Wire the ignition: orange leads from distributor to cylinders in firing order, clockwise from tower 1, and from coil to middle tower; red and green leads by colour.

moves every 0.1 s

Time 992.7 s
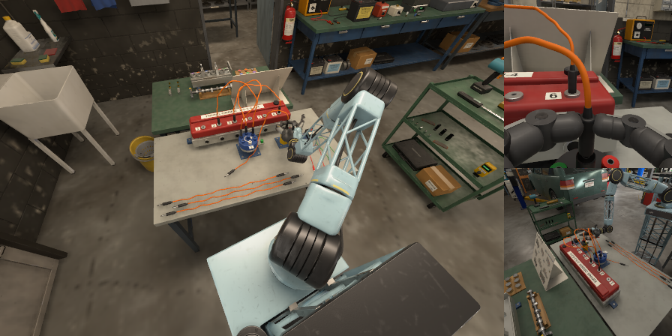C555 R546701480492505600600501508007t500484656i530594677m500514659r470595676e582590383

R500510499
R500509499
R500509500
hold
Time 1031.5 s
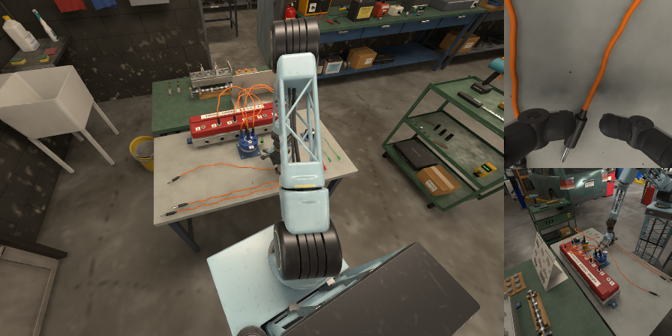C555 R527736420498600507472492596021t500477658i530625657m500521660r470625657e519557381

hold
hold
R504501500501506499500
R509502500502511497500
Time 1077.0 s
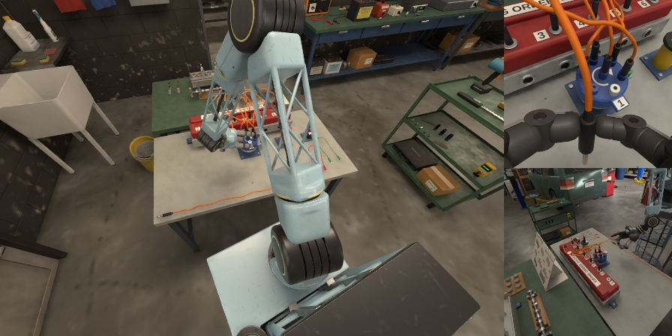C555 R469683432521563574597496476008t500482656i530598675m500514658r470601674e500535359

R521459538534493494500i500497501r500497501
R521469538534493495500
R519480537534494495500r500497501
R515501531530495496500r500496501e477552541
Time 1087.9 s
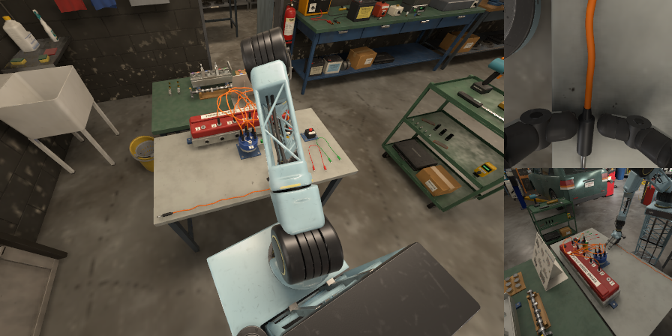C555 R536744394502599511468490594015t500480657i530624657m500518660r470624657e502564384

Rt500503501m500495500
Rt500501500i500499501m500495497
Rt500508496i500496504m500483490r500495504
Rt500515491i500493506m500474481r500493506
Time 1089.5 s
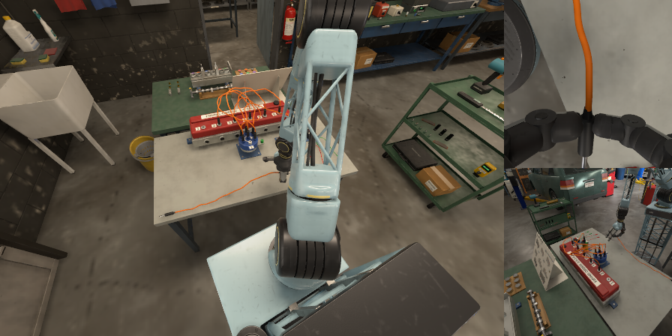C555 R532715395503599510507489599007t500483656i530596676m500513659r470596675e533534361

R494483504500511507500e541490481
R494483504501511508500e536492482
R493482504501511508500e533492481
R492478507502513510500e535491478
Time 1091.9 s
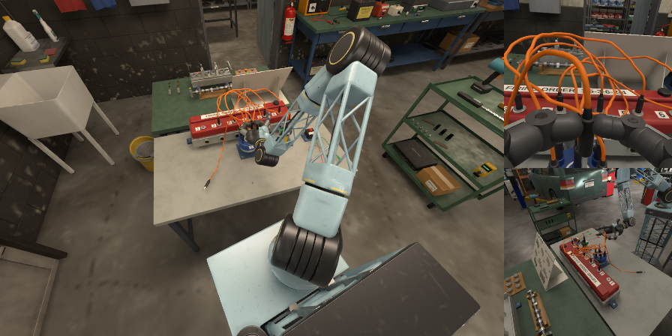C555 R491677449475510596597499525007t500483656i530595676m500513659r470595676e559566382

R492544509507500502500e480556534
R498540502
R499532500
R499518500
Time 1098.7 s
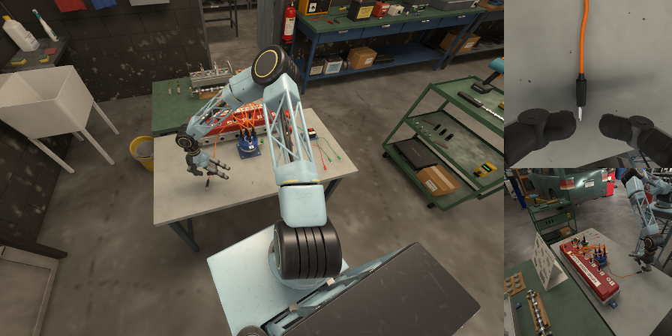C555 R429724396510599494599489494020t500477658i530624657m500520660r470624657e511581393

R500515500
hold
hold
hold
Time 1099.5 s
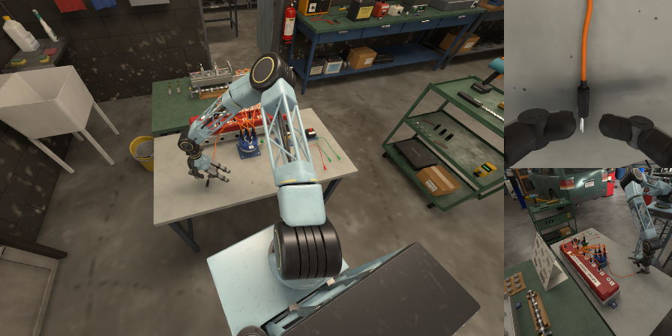C555 R429730397510599494599490494020t500477658i530624657m500520660r470624657e510585395

R501524505
R501523504501499500500
R500521502
R500519500
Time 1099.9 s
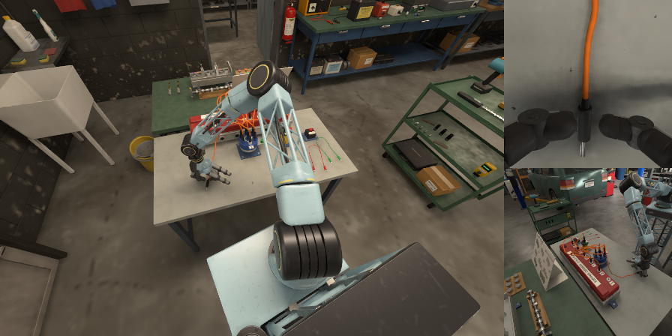C555 R429740398510599494599489496020t500477658i530624657m500520660r470624657e507592397

R500515500
R500512500
R500508500
R500505500
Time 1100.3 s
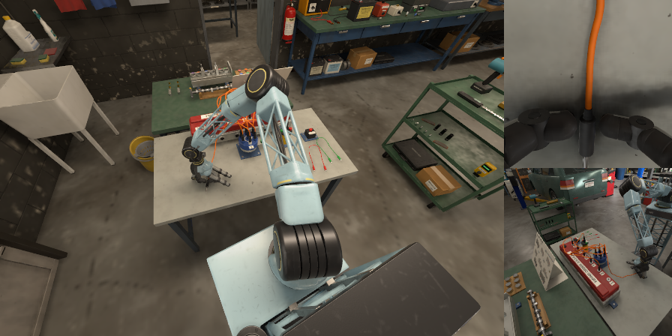C555 R429744398510599495599490495020t500478657i530624657m500520660r470624657e506595397

hold
Rt500499502
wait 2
Rt500501502m500498501
Rt500504501m500496500
Rm500495500
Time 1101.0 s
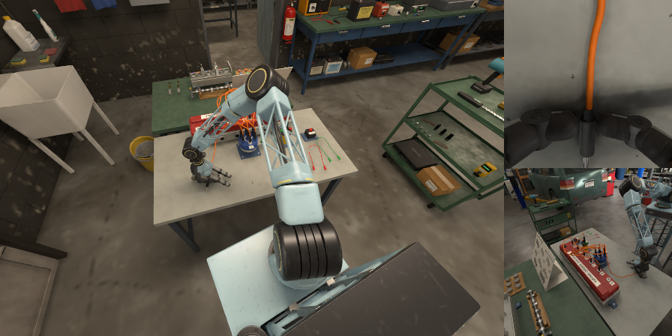C555 R429744398510599495599490495015t500480657i530624657m500518660r470624657e506595397

Rt500503501m500495500
Rt500502501m500499500
Rt500503499i500499501m500491495r500498502
Rt500510494i500495504m500479487r500493506
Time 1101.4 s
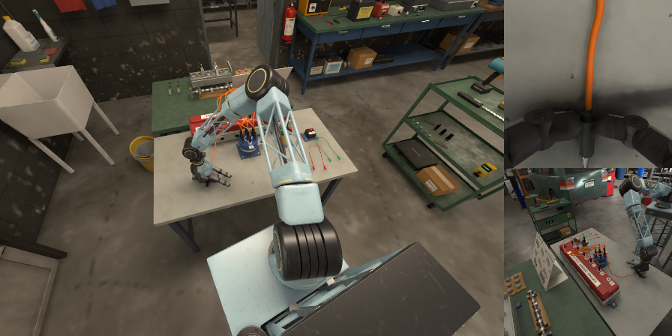C555 R429744398510599495599490495010t500482656i530624658m500515659r470624658e506595397

Rt500516490i500492507m500471479
R501496500i500492506m500473481r500492506
R500483501t500517491i500492506m500472481r500492506
R499467505i500492506r500492506
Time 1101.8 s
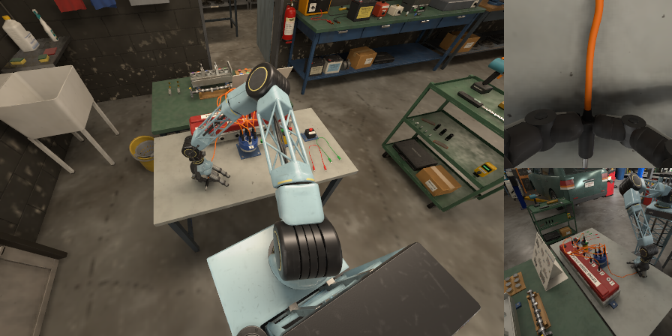C555 R429740398510599495599490495007t500483656i530614666m500514659r470613666e507594397

R499451511500502500500i500492505r500492505
R498442519501505500500i500492505r500492505
R496438530504506500500i500494504m500471480r500493504
R494438537509506499500i500493504r500492504
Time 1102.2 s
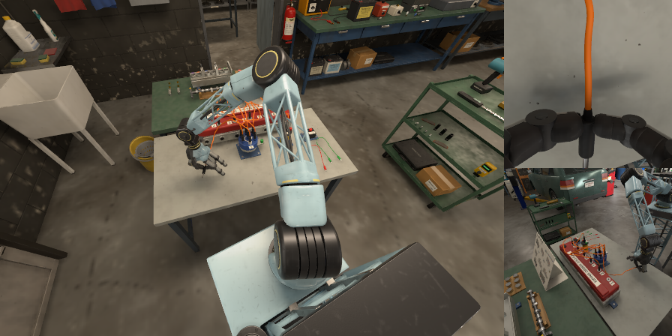C555 R428717407510600498599490489007t500484656i530605672m500514659r470604672e512580393

R494440542516506498500
R493443544522506498500i500497501r500494503
R493445546526505497500i500498501r500494503
R492447548528505496500i500497501
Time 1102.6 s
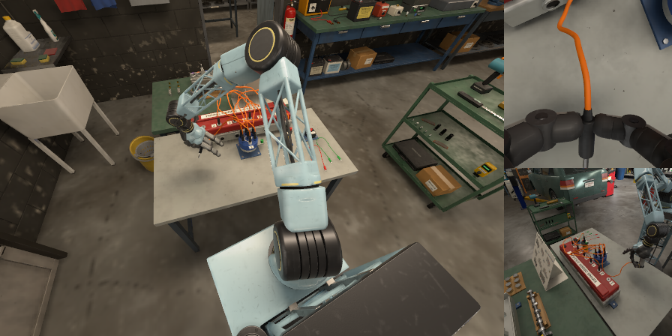C555 R425695426513596526597492479007t500484656i530600674m500514659r470596676e507562383

R492449550530505494500e467470473
R492451552532505493500
R491454553533505492500i500497501
R491460553534505491500
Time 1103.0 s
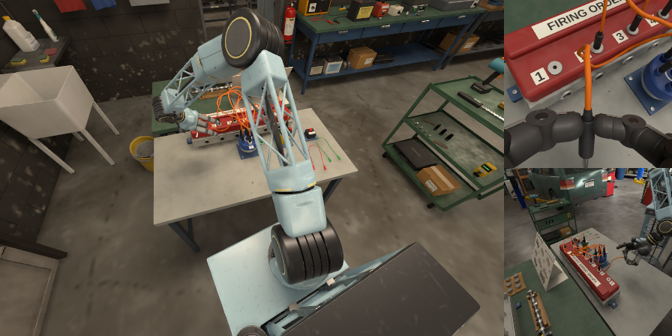C555 R422675447524575561595495469007t500484656i530596676m500514659r470595676e494553374

R491466551535504490500
R492476549536503489500
R492485545536502489500
R493500539535501489500
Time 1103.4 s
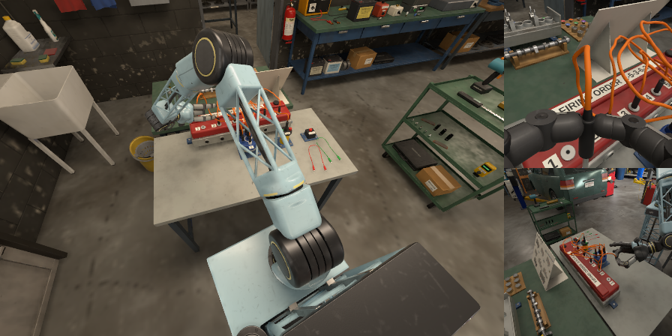C555 R419665467535537586593498463007t500484656i530595676m500514659r470595677e475560371

R494518531532500490500
R496533524528499491500e447565504
R497542515519499494500e456560502
R497546507510499497500e471551503
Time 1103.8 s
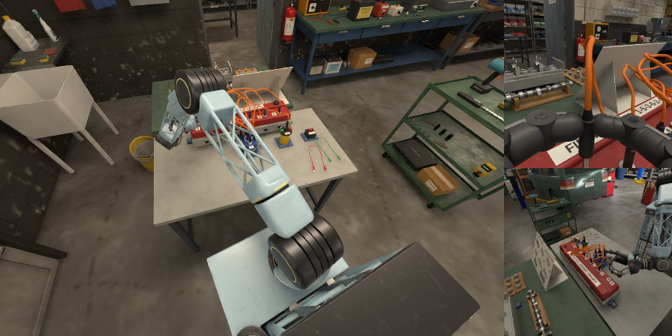C555 R418676476537505593593501463007t500484656i530595676m500514659r470595677e458582373

R500542502
R501534501
R500519500
hold
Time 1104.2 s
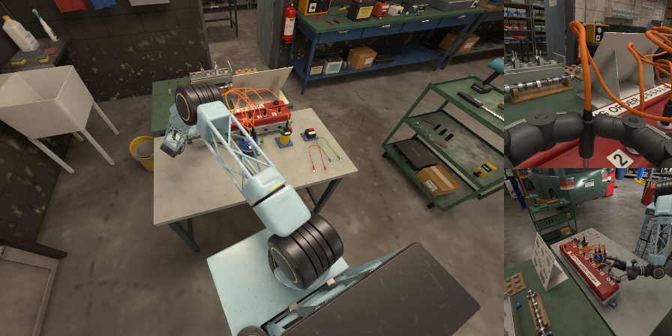C555 R418688476537503593593501463007t500484656i530595676m500514659r470595677e453594375

hold
hold
hold
R500501500
R500502500
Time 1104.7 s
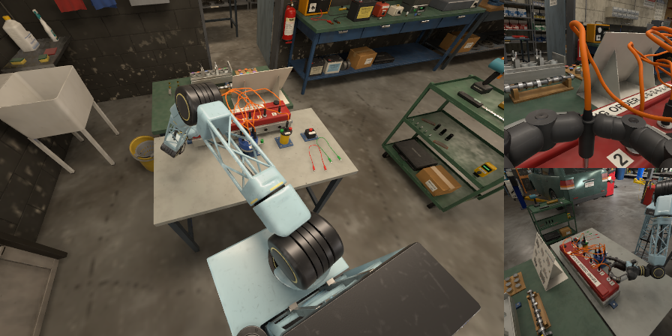C555 R418688476537504593593501463007t500484656i530595676m500514659r470595677e453594375

R500505500499500500500
R500506500499500501500
R500506501499500501500
R501505501
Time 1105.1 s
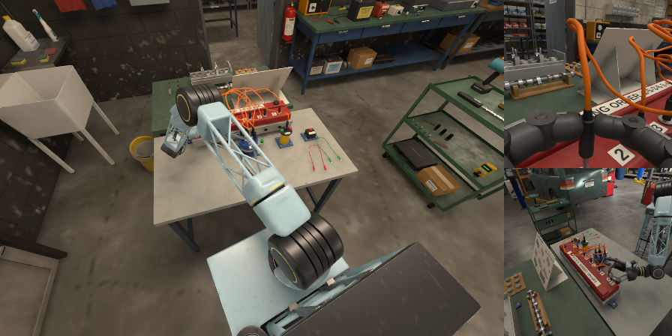C555 R417690476537505593593501463007t500484656i530595676m500514659r470595677e453595375

R501506501
R501506501
R501506502
R501506501
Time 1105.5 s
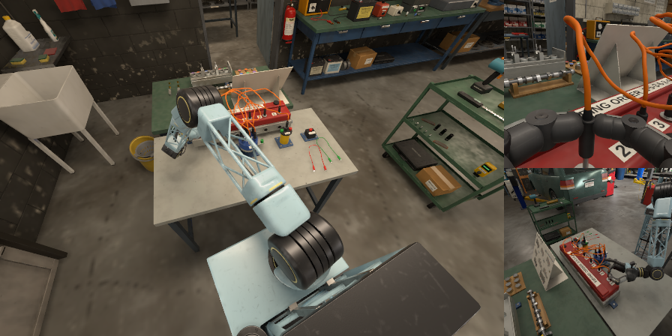C555 R418692477537505593593501463007t500484656i530595676m500514659r470595677e453597375

R501506500
R500506500
R500505500
R500506500
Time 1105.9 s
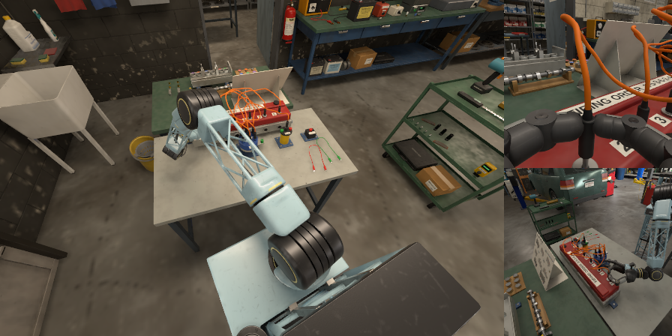C555 R418695477537505593593501463007t500484656i530595676m500514659r470595677e452599376

R501507500
R501508500
R501509500
R501509500
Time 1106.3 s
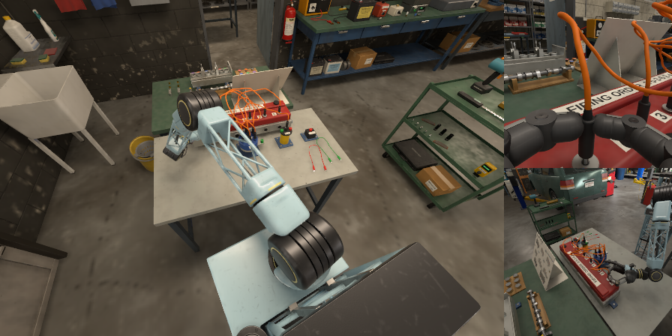C555 R418696477537505593593501463007t500484656i530595676m500514659r470595677e452601376

R501509500
R501511501
R501512501
R501513501
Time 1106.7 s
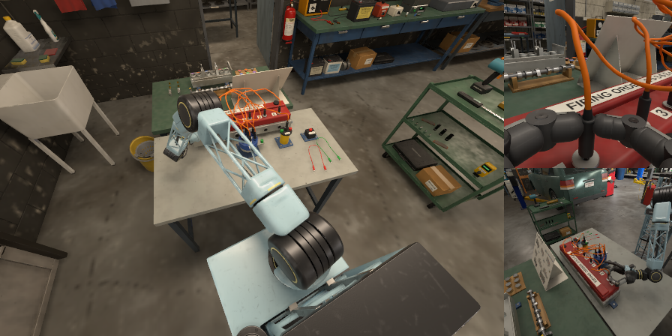C555 R417698477537505593593501463007t500484656i530595676m500514659r470595677e451603377

R501512501
R501511501
R501511501
hold
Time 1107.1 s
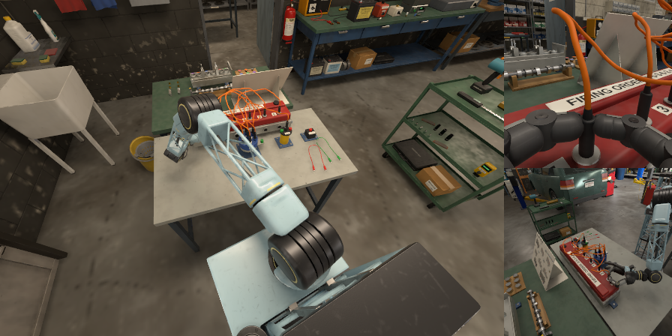C555 R417700477537505593593502463007t500484656i530595676m500514659r470595677e451604377

hold
R502505501t500510495m500481489
R501501501t500502499m500496499
R500499498t500499500m500499500
R498498494m500500499
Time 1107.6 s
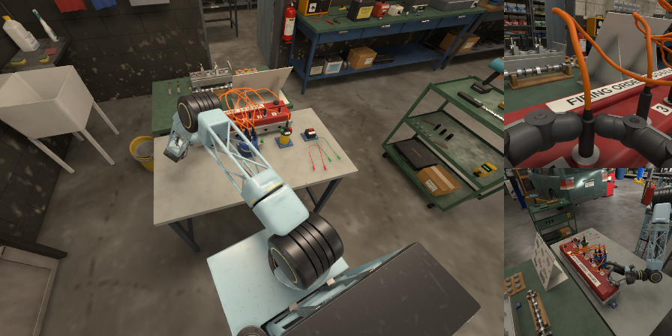C555 R417699476537505593593501463009t500482656i530595676m500515660r470595677e451603376

R495495486t500500499m500500499
R492489479t500500499m500500499
R490473475t500497499m500503500
R492458475t500497501i500514493m500505500r500515492
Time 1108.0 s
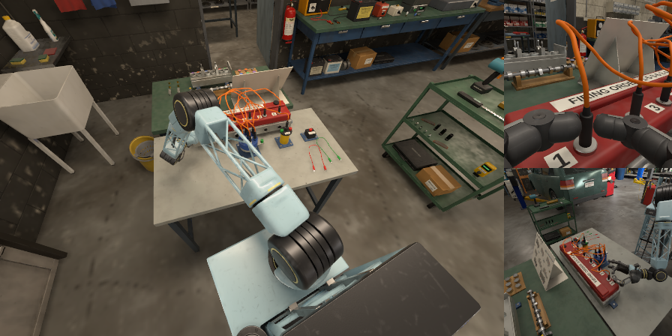C555 R415695469536505593593501463011t500481655i530595676m500516659r470595677e450597373

R503450475t500497502i500520489m500504501r500519489
R519454474t500498502i500522486r500519489
R542470476i500515489r500516489
R560486478499501500500t500499501i500510492m500501500r500511491
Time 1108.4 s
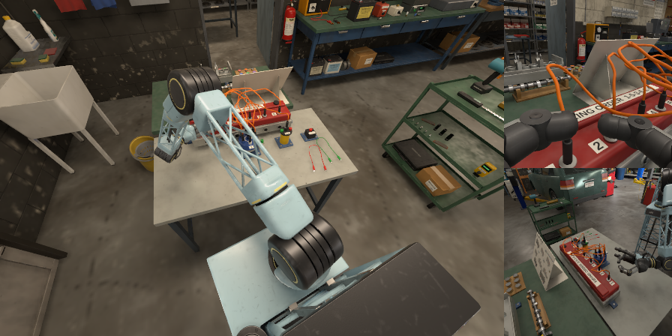C555 R421678459536505593593501464017t500478657i530618663m500519660r470617663e455578369

R571498480495499502500i500506495
R574502482491498503500i500504497r500505496
R575505483488497504500r500503497
R574508485487497504500i500501499r500505496
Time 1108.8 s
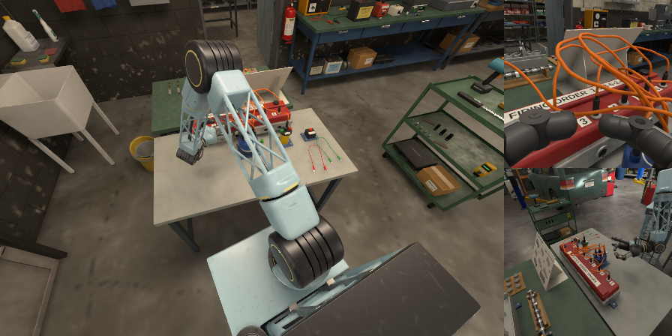C555 R449678451532516593595501467019t500478658i530625657m500520660r470622659e471562370

R573509485486497504500
R573509485486497503500
R573510485486497503500
R573511486485496503500
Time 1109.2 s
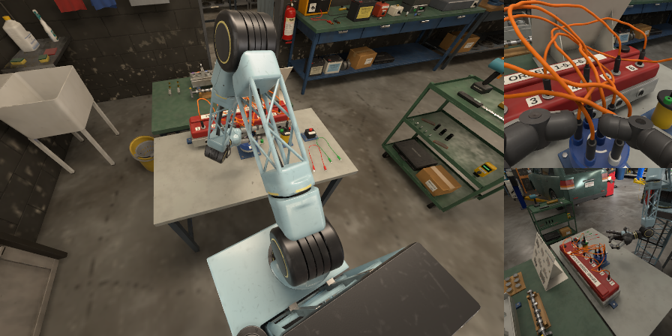C555 R478682445526534590596500472019t500478658i530625657m500520660r470625657e491548369

R572511487485496503500
R573511486485496503500
R572513486485496503500
R571513487485496503500
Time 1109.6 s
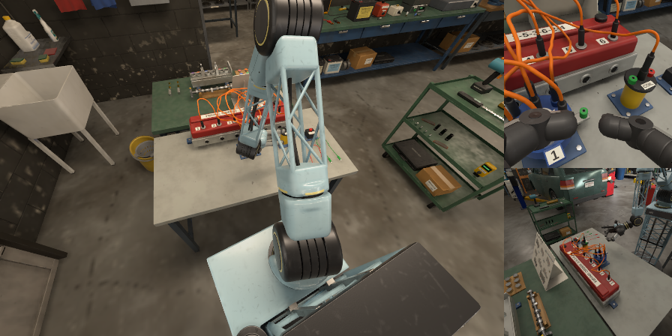C555 R506688440519552583598499478019t500478658i530625657m500520660r470625657e514539366

R570513488484496503500
R568513488484496503500
R568514488484496502500
R568514488484495502500
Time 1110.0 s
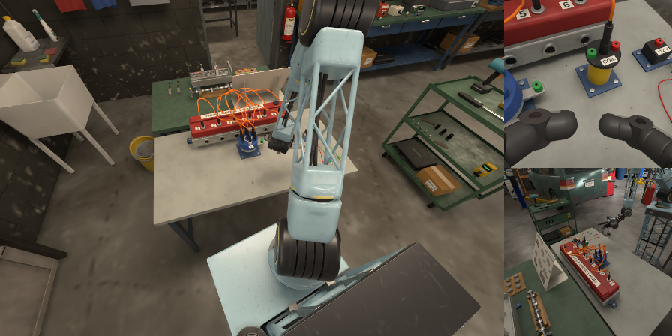C555 R533693435513569572599498484019t500478658i530625657m500520660r470625657e535533360

R567515489484495502500
R566515489483495501500
R565516489482495501500
R566518490481495501500
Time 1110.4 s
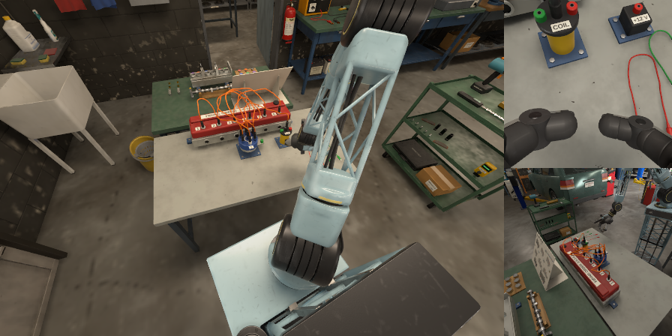C555 R560700430507583555600497492019t500478658i530625657m500520660r470625657e555533355

R569520489480495501500
R569523489478495500500
R566525490476494499500
R563529491474493499500e527533521
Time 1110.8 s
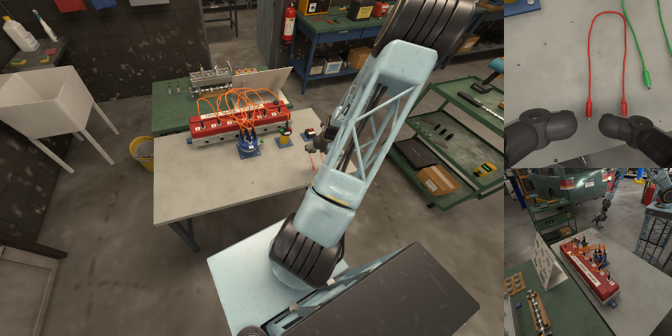C555 R587709425504596529600496500019t500478658i530625657m500520660r470625657e572540354

R552532494474493498500e518539530
R539534496476494497500
R520533499483496497500
R508529500490498498500
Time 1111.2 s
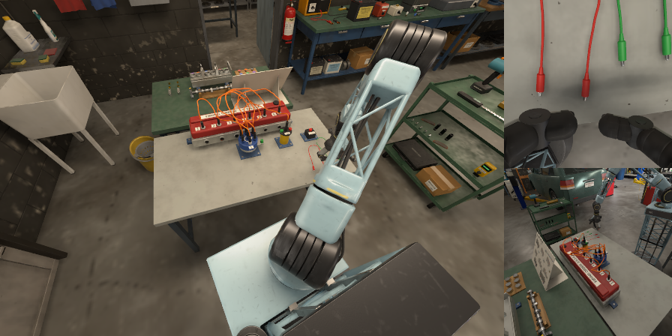C555 R604723422505600498599495510019t500478658i530625657m500520660r470625657e579556365

R501520499
R499509500
R498502500
hold
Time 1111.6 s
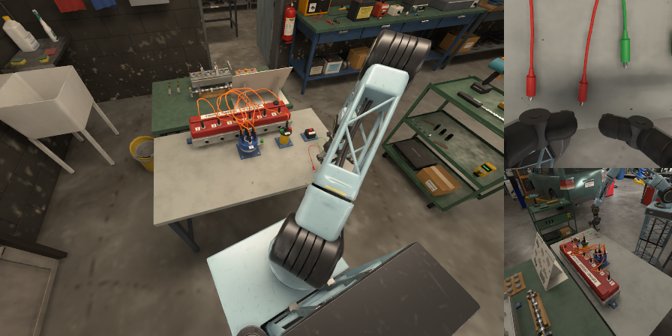C555 R605728423506600495599495511019t500478658i530625657m500520660r470625657e578560370

hold
hold
hold
R499499500
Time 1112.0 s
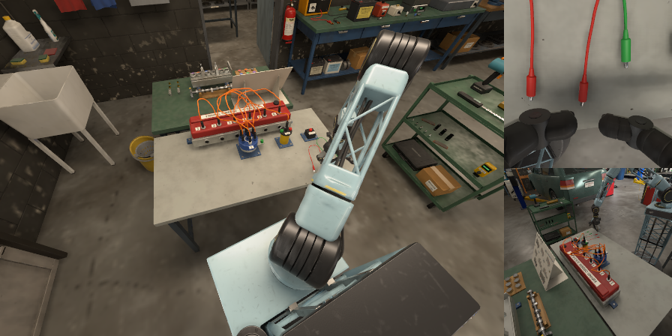C555 R605728422506600495599495511019t500478658i530625657m500520660r470625657e578560370

hold
hold
hold
R499510503501501500500
R498519505503502500500
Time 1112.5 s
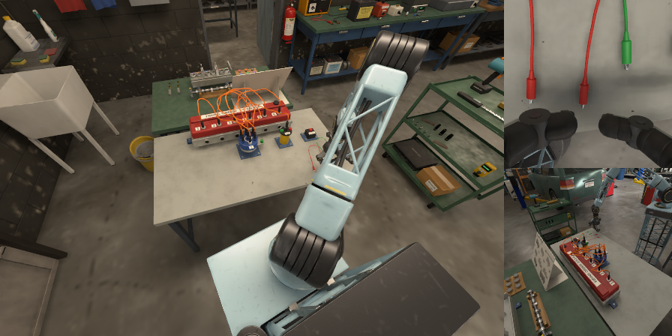C555 R604730423506600496599495510019t500478658i530625657m500520660r470625657e578561370

R498526506504502500500
R499524506504502500500
R500522504
R500520502
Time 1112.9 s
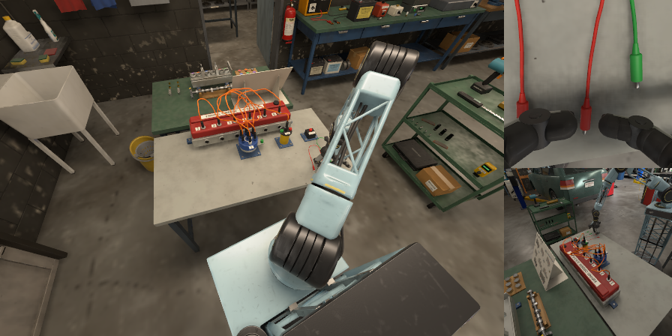C555 R604740425505600500600495508019t500478658i530625657m500520660r470625657e579568374

R500517500
R500513500
R500509500
R499507500
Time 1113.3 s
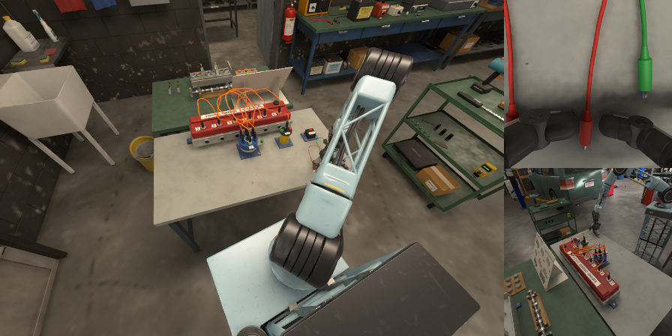C555 R604744425505600500600495508019t500478657i530625657m500520660r470625657e580572376

hold
hold
hold
Rt500502502m500497500
Rt500503501m500495500
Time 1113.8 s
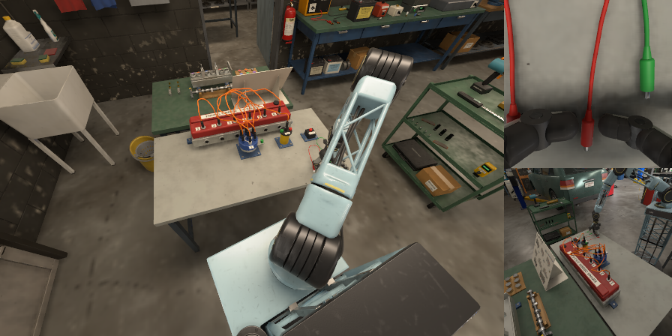C555 R604745426505600500600495508016t500480656i530625657m500519660r470625657e580573376

hold
R501502500500501499500t500503501m500495500
Rm500495500
Rm500495500
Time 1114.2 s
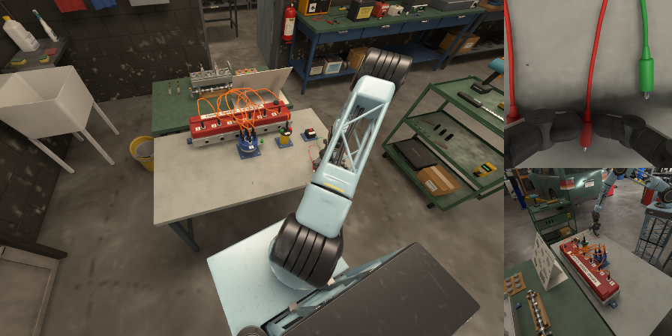C555 R604745426506600500600494507007t500483656i530625657m500513660r470625657e580573377

Rt500498501m500499500
Rt500505498i500496503m500489494r500496503
Rt500512493i500493506m500479485r500493506
Rt500517490i500492506m500472479r500493506
R500495499i500492506m500474481r500492506
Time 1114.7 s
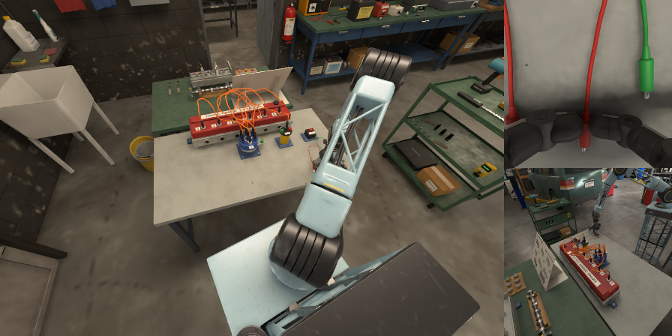C555 R604745425506600500600494507003t500484655i530619662m500510658r470619662e579573377

R500483499t500518491i500492506m500473482r500492506
R500466501i500492505r500492506e499475485
R501451503500501500500t500517490i500492505m500472481r500492505e498465479
R501445510506502501500t500517489i500492505r500492505
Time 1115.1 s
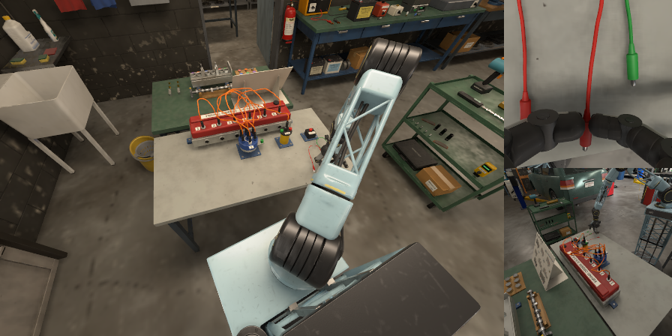C555 R604733426506600500600494506002t500485656i530609669m500511659r470609669e578564372

R500448519516502502500i500492505m500472479r500492505
R497458528526501502500i500492505r500492504
R496468536531501502500i500491504
R493478543534501502500
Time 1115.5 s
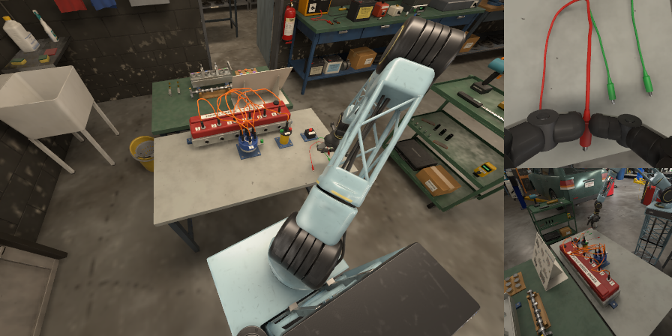C555 R603716437504596529600495503002t500485656i530599674m500511659r470599674e584551358

R492485548535501502500i500496502r500495502
R490490551535501502500
R489493555536500502500e552545490
R489496556535500502500e542553503
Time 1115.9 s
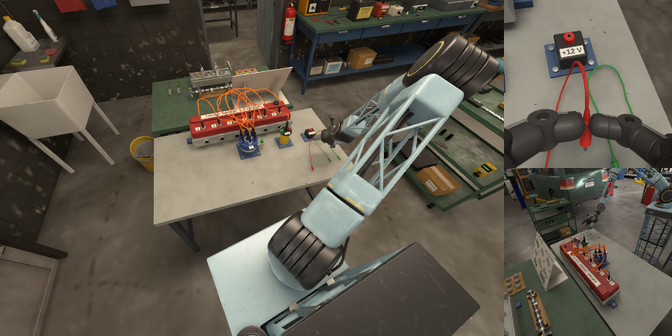C555 R599710458503573568600496500002t500485656i530595676m500511659r470595676e601560351

R489499553534501501500e525555517
R487502551532501501500e515559526
R487506552532500501500e503567537
R488509552532500501500e492571544
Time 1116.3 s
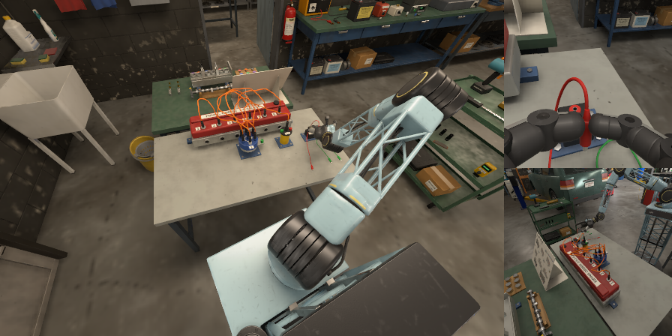C555 R595709479503538592600498498002t500485656i530595676m500511659r470595676e607582361

R488513544530500500500e491574539
R489515533525500500500e496571527
R495519519517500500500e499558516
R498520511e499541510
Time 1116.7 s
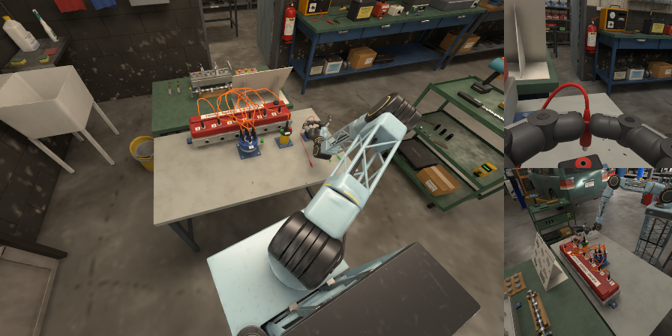C555 R591713494502507600600499498002t500485656i530595676m500511659r470595676e604607372

R497514505503500500500
hold
hold
hold
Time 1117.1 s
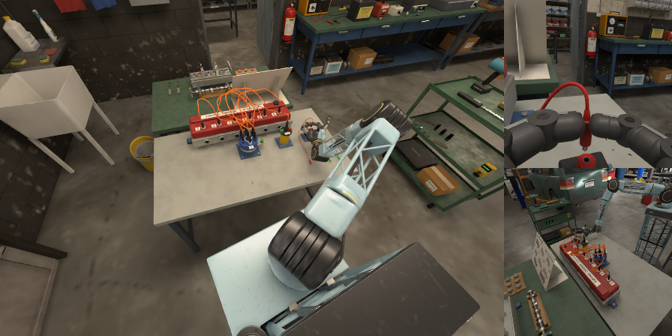C555 R591717495502504600600499498002t500485656i530595676m500511659r470595676e604612373

R500501500
hold
hold
R501500500
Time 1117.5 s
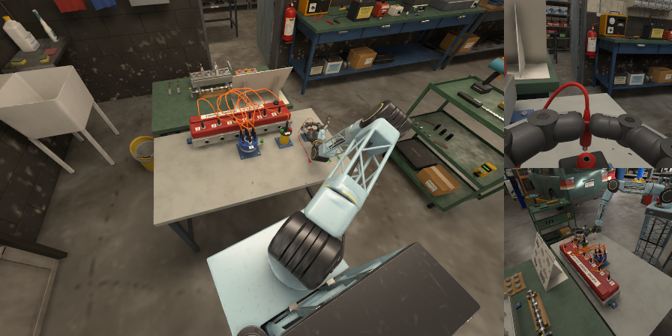C555 R591717495502504600600499498002t500485656i530595676m500511659r470595676e604612373

hold
hold
hold
R500500500501500500500
